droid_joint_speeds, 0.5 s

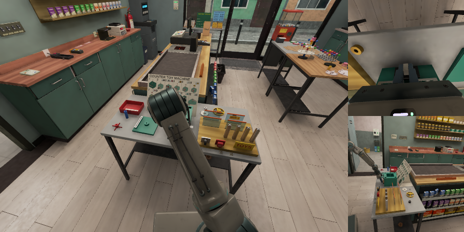R joints -33 50 -25 99 27 18 9, 645 119 14, 33 -9 -94, 24 97 -1, 13. Torso joints 518. Base. Head -1 41. Camera 8 148 734, 75 -2 -66, -3 -100 0

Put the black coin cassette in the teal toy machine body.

[0.02, 0.02, 0.00, -0.05, -0.01, 0.03, 0.00, 1.00, 0.000, 0.000, 0.000, 0.000, 0.00, 0.00]
